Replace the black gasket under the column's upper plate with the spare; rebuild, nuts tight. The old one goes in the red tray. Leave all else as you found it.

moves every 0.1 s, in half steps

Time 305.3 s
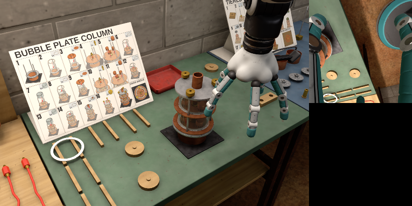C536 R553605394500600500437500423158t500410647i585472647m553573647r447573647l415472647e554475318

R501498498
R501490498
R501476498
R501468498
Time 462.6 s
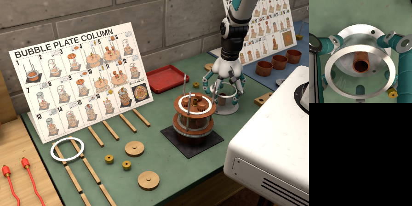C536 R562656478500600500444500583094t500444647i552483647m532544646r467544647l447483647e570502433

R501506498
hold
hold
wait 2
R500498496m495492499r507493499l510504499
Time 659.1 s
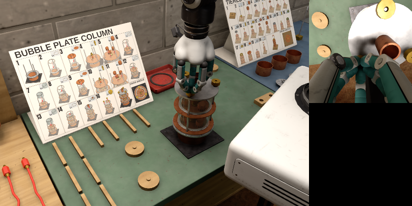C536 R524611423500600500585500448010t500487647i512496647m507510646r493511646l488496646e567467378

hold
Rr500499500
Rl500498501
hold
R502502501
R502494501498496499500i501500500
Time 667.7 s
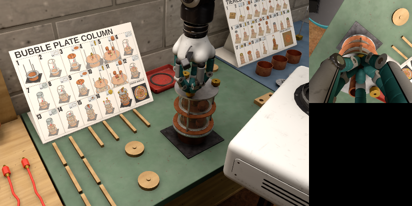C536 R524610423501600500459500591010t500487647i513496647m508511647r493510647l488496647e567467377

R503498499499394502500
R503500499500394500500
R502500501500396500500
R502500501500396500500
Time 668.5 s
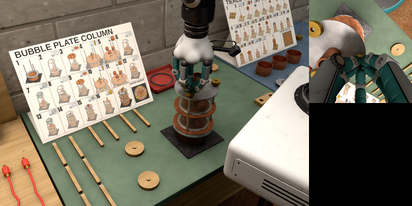C536 R524610423500600500410500457010t500487647i513496647m508511647r493510647l488496647e567467377

R502498501500394500500
R502498501500394500500
R503500499500396500500
R503500499500396500500
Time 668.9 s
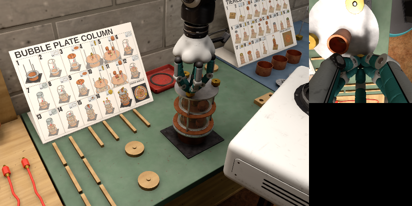C536 R524610423500600500467500405010t500487647i513496647m508511647r493510647l488496647e567467377

R503498499500396500500
R502498501500396500500
R502500501500396500500
R502508501500422500500
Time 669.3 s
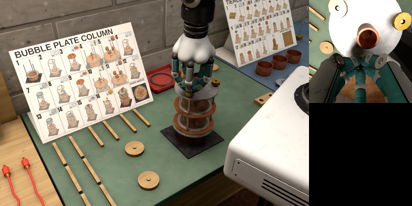C536 R524610423500600500542500409010t500487647i513496647m508511647r493510647l488496647e567467377

R503522499500466500500
R503522499500520500500
R503522499500570500500i499500500
R502522501500598500500m500501500r499501500
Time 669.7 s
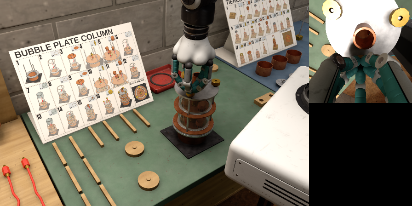C536 R524611423500600501518501402009t500487647i513496646m508510646r493510646l488496646e566467378

R502522501500606500500
R503522499500608500500
R503522499498608499500r499500501
R503522499498608499500m499500501
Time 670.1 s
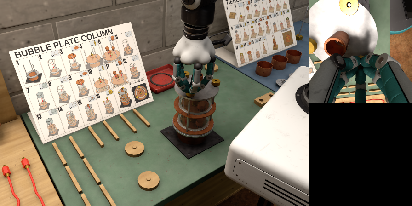C536 R524611423500600500443500418010t500487647i513496646m508510646r493511646l488496646e566467378

R503522499500608500500
R503522499500606500500i499500501
R502522501500606500500
R502522501498608499500i499501501r499501501
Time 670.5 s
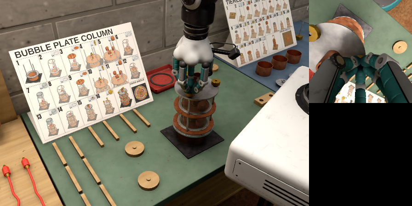C536 R524611423500600501401500483009t500487647i512496646m507510646r492510646l487496646e566467378

R502522501498608499500m500501501l500501501
R502522501500608500500
R502522501500608500500
R502522501500608500500m500502501
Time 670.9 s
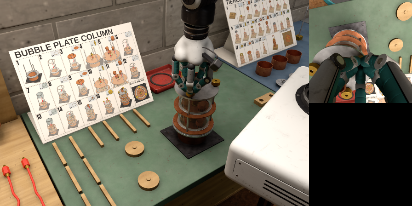C536 R524611423500600500414500550009t500487647i512496647m507510646r492510646l487496647e566467378

R502522501500608500500r499501501
R502522501500608500500
R502522501498608499500
R502522501498606499500i501502501l501499501
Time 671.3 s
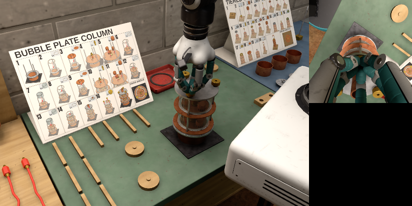C536 R524611423500600500475500597010t500487647i511495646m508509646r493511647l487498647e566467378

R504522502500608500500
R504522500500608500500r498500501l501497501
R504522500500608500500i502504501m499503501r497499501
R504524502500608500500i502505501l501495501
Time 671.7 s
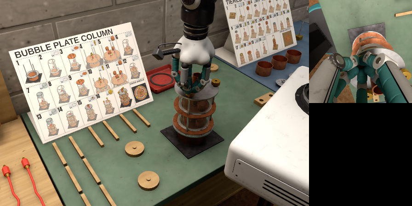C536 R524611423500600501559499580011t500486648i510492647m508509647r495513647l487500646e566467378

R504524500498608499500m499504501r496497501l501494501
R504524500498610499500i503507501m498504501r495497501
R503522499500610500500i504506501l501493501
R504522497500608500500i505507501m497506501r493497501l500492501
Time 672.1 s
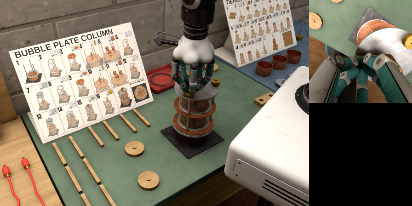C536 R524611423500600501597500524010t500486647i510495646m509508646r496512646l488500646e566467379

R502522496500608500500i505506501l500491501
R502522496498608499500m497506502r491497502l499492502
R502522496498596499500i506506501m496507502l498493502
R503522495500556500500i506506502r490497502l497494502
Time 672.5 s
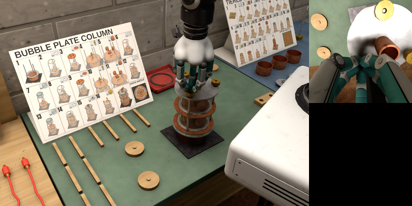C536 R524611423501600500585500447008t500487647i512496646m509508646r495510645l490496645e566467379

R503522495500520500500i504504502m495508503r490498503l497493503
Ri504504501l496493503
Rm495509503r489500503
R502516496t500499499i506503500m496512503r487502503l493493503
R500502496t500495499i510502500m498516503r484506503l488492503
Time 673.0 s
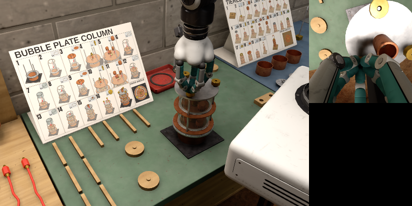C536 R524611423501600501583500444010t500485647i512497646m507510646r491508646l489494646e566467379

R500482496499496502500t500492500i515500501m501520503r487510503l483491503
R504458497499476502500t500490500i519497501m508517501r489514501l480492501
R506442501499452502500t500489500i517494500m510505499r499512499l489500499
R506446501500426500500t500489500i509493500m511502499r500510499l493502499
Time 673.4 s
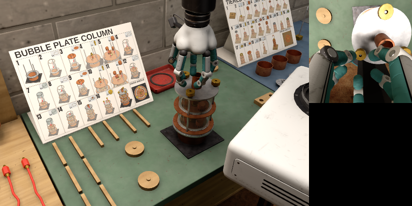C536 R524602423500600501595500468041t500473647i531494646m513527647r480522647l471488647e572466373

R508456502500410500500t500489500i506494500m509502499r499509499l494502499
R512462506498404499500t500489500i505495500m508505499r496509499l492499499
R519466510498404499500t500489500i508496500m507508500r494509500l490498500
R528474512500406500500t500489500i510496500m507509500r493510500l489497500
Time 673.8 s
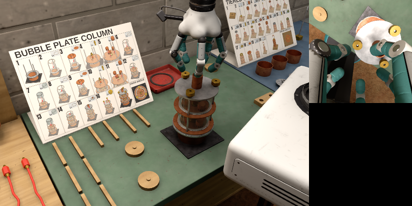C536 R527594424500600500592500538064t500460647i538488647m523532647r477532647l462488647e577464367

R534482513500408500500t500489500i511496500m507510500r493510500l489497500
R536488514500408500500t500489500i511496500m507510500r493510500l489496500
R536494517498408499500t500489500i511496500m507510500r493509500l489496500
R536496517498408499500t500488500i511497500m507510500r493509500l489496500
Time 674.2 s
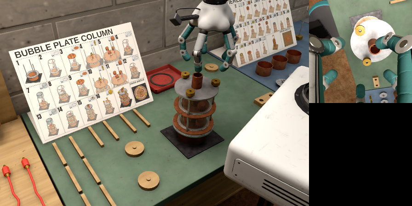C536 R535591428500600500546500589092t500446647i551483647m531544647r468543647l449483647e580464364

R536494517500408500500t500488500i511497500m507509500r493510500l488496500
R537494515500410500500t500489500i512496500m507509500r493510500l488496500
R537494515501410498500t500489500i512496500m507509500r493510500l488496500
R536496517501410498500t500489500i512496500m507510500r493510500l489497500
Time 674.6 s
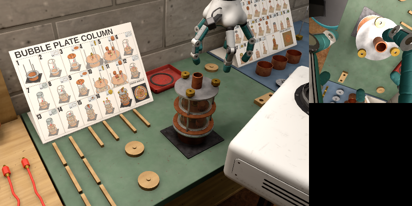C536 R542590430500600500488500599116t500433647i563479647m538553647r461554647l437479647e582464362

R536496517500410500500t500489500i511496500m507510500r493509500l489497500
R536494517500410500500t500489500i511497500m507510500r493509500l489497500
R537494515500410500500t500489500i511497500m507509500r493509500l489496500
R537494515500408500500t500489500i511497500m507509500r493509500l489496500
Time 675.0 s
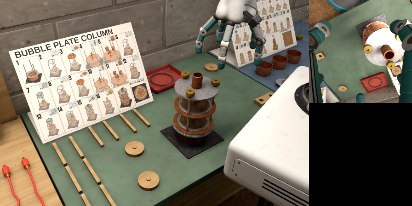C536 R551589434500600500422500562150t500417647i579475647m548567647r451567647l421474647e582464361

R536494514501410498500t500491500i508497500m506507500r495508500l491497500
R535494516501412498500
R535496516500412500500m501502500
R536496517500410500500
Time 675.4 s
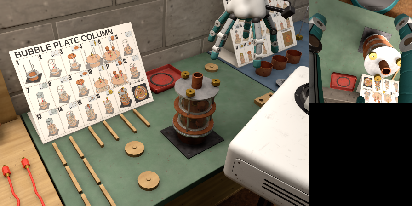C536 R558588438500600500400500500158t500410647i585472647m553573647r447573647l414472647e582464360

R536494517500408500500
R537494515501408498500
R534496513501416498500
R527496509500434500500
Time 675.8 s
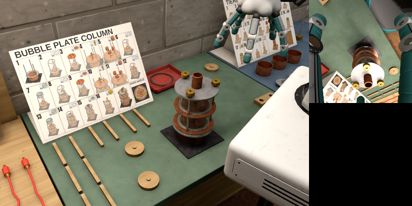C536 R566587441500600500421500439158t500410647i585472647m553573647r447573647l414472647e582464361

R519496507500456500500
R509498505500478500500
hold
hold
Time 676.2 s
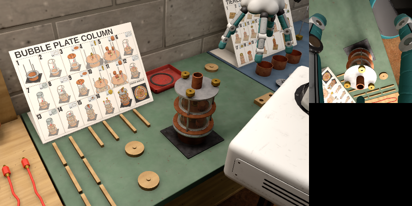C536 R567587442500600500431500428158t500410647i585472647m553573647r447573647l414472647e582464361

hold
hold
hold
hold
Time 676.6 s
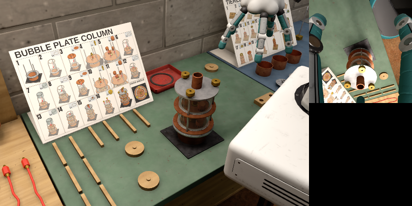C536 R567587442500600500431500428158t500410647i585472647m553573647r447573647l414472647e582464361

hold
hold
